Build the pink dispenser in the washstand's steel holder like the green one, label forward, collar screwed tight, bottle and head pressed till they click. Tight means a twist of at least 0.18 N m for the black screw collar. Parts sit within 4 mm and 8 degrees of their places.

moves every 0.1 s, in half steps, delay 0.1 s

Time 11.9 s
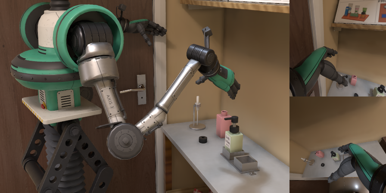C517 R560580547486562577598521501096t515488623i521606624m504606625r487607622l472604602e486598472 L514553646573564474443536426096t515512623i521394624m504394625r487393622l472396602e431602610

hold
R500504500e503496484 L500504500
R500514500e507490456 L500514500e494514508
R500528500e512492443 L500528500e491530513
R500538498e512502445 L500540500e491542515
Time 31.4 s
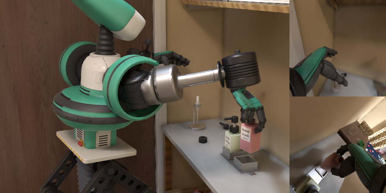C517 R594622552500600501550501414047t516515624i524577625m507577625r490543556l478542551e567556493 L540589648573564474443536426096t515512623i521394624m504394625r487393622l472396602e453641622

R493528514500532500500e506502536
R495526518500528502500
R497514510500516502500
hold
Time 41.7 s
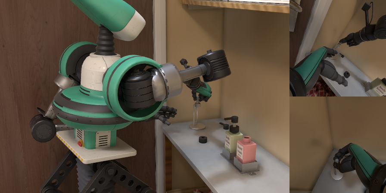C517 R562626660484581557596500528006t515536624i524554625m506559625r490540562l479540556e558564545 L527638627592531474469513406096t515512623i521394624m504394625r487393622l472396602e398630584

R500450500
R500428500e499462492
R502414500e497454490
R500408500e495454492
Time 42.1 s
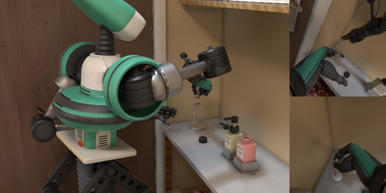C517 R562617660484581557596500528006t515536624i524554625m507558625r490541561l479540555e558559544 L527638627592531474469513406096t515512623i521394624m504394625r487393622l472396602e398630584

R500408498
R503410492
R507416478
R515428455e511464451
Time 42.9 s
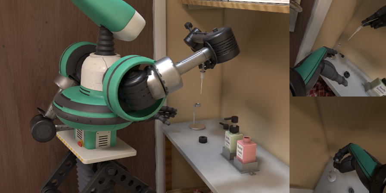C517 R566585646484581557596500528005t515536624i524554625m506558625r490541561l479540555e561544527 L527638627592531474469513406096t515512623i521394624m504394625r487393622l472396602e398630584

R531490396l500500499
R531492396i500498499
R531496396e499510394
R531498394
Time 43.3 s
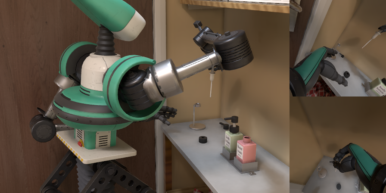C517 R573582623484580557596500528005t515536624i523554625m506558625r490542559l478540554e564545504 L527638627592531474469513406096t515512623i521394624m504394625r487393622l472396602e398630584

R531500394
R533502394
R533502394
R533504394e462532405
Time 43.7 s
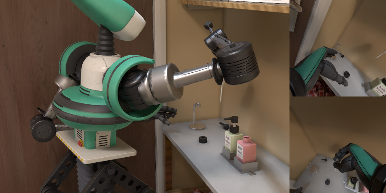C517 R579581601484580557596500528005t515536624i524554625m506558625r490542559l478540554e561550481 L527638627592531474469513406096t515512623i521394624m504394625r487393622l472396602e398630584

R533504396e458538411
R531502396498498500500e455548419
R531504394e449548425
R531504396
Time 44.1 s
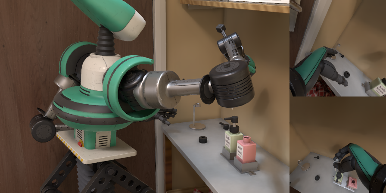C517 R586582578483581557596500528005t515536624i524554625m506558625r490542559l478540554e553559461 L527638627592531474469513406096t515512623i521394624m504394625r487393622l472396602e398630584

R530508402
R523528423
R515546449t499504499
R508550476t499505498
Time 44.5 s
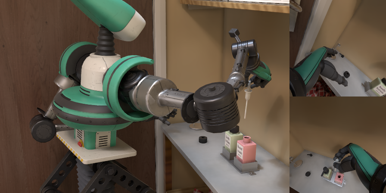C517 R592585558483581557596500529005t515536624i524554625m506558625r490542559l478540554e541569449 L527638626592531474469513406096t515512623i521394624m504394625r487393622l472396602e398630584

R502544494t499504499i500499500m500498499
R500526500r500500501
hold
Rl500500501
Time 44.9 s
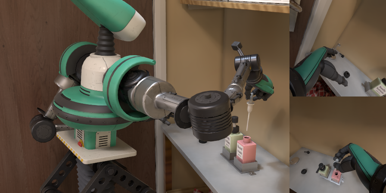C517 R593594555483581556596500529005t515536624i524554625m506558625r490542559l478540554e538572446 L527638627592531474469513406096t515512623i521394624m504394625r487393622l472396602e398630584

hold
R498500502498500500500
R494508504490500497500
R490518507484500495500
R490534507488500495500
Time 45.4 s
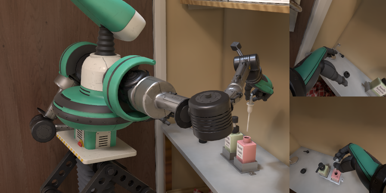C517 R592594555483583554596500529005t515536625i524554625m506558625r490542560l478540555e539571447 L527638626592531474469513406096t515512623i521394624m504394625r487393622l472396602e398630584

R496548504494500498500
R498554500
R500556498
R500558498
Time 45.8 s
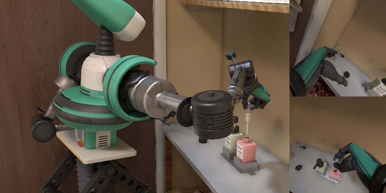C517 R591604555485586549596500529005t515536625i524554625m506558625r490542560l478540555e539572447 L527638627592531474469513406096t515512623i521394624m504394625r487393622l472396602e398630584

R500556500
R500550500
R500544500
R500540498
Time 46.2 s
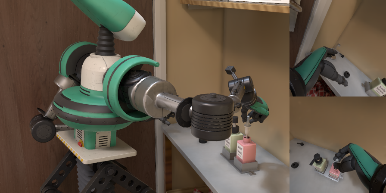C517 R591616555485586549596500529005t515536625i524554625m506558625r490542560l478540555e539573447 L527638627592531474469513406096t515512623i521394624m504394625r487393622l472396602e398630584

R500536498
R500530500
R498528500
R500516500
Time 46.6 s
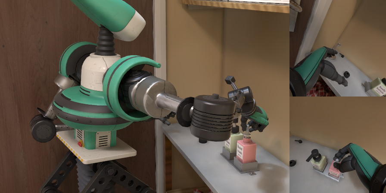C517 R591624555485586549596500529005t515536625i524554625m506558625r490542560l478540555e540573447 L527638627592531474469513406096t515512623i521394624m504394625r487393622l472396602e398630584

R500506500
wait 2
Rt500502500m500498500
Rt500499500i499500500m500499500
Ri500501500m500501500
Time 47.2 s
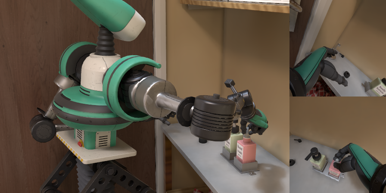C517 R591626555485586549596500529005t515536625i524554625m506558625r490542560l478540555e540574447 L527638627592531474469513406096t515512623i521394624m504394625r487393622l472396602e398630584

Rt500498500i500502500m500502500
Rt500498500i501503500m500503500
Rt500497500i500503500m500503500
Rt500494500i500509500m500506500r500500502l500500502
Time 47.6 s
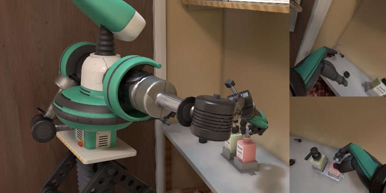C517 R591626555485586549596500529010t515533625i524556625m506560625r490542560l478540555e540574447 L527638627592531474469513406096t515512623i521394624m504394625r487393622l472396602e398630584

Rm500504500r500498503
Rr500498503
Rr500499503l501500502
R502486496496500500500t500498499i500503500m500503500
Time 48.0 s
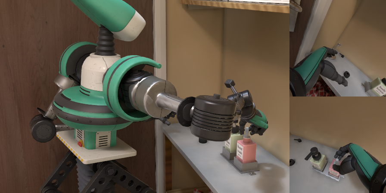C517 R591626555485586549596500529022t515528625i524564625m506565625r490540563l478540557e540574447 L527638627592531474469513406096t515512623i521394624m504394625r487393622l472396602e398630584

R503462490492500497500r500500502
R496446504488498495500t500496500i500505500m501505500l500499501
R482440535484498495500r500500501
R468446566482498495500t500496500i500504500m500504500e559460550 Le502500500
